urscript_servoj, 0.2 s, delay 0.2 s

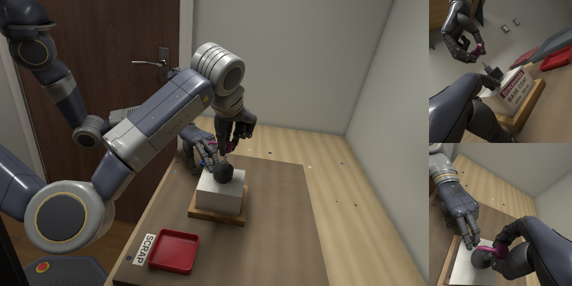R joints 15 72 -43 69 64 -88 -20, 592 -41 194, 0 0 -100, 53 85 0, 15, tips 15 31 124, 24 59 125, 6 63 125, -10 43 56, -22 42 51. L joints 25 24 -30 88 72 -62 -58, 547 37 71, 31 -52 -80, -41 68 -60, 96, tips 15 12 123, 24 -106 124, 6 -107 125, -10 -40 66, -21 -39 60. Torso joints 515. Base. Camera 500 -582 514, 10 86 -49, 99 -7 8
servoj([0.2567, 1.2581, -0.7439, 1.1998, 1.1212, -1.5425, -0.3540]) # right
rq_move(215) # right
set_thumb([0.015, 0.031, 0.124]) # right
set_index([0.024, 0.059, 0.125]) # right
set_middle([0.006, 0.063, 0.125]) # right
set_ring([-0.010, 0.043, 0.056]) # right
set_little([-0.022, 0.042, 0.051]) # right
servoj([0.4432, 0.4193, -0.5240, 1.5361, 1.2568, -1.0824, -1.0190]) # left
rq_move(0) # left
set_thumb([0.015, 0.012, 0.123]) # left
set_index([0.024, -0.106, 0.124]) # left
set_middle([0.006, -0.107, 0.125]) # left
set_ring([-0.010, -0.040, 0.066]) # left
set_little([-0.021, -0.039, 0.060]) # left
set_torso([0.515])
set_base([0.000, 0.000, 0.0000])

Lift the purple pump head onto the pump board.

servoj([0.2513, 1.2691, -0.7395, 1.1898, 1.1248, -1.5475, -0.3540]) # right
rq_move(255) # right
set_thumb([0.016, 0.047, 0.119]) # right
set_index([0.022, 0.052, 0.123]) # right
set_middle([0.006, 0.053, 0.121]) # right
set_little([-0.021, 0.041, 0.052]) # right
servoj([0.4407, 0.4255, -0.5323, 1.5223, 1.2300, -1.0947, -1.0045]) # left
rq_move(20) # left
set_index([0.023, -0.092, 0.128]) # left
set_middle([0.006, -0.092, 0.128]) # left
set_little([-0.022, -0.039, 0.059]) # left
set_base([0.000, 0.000, 0.0002])
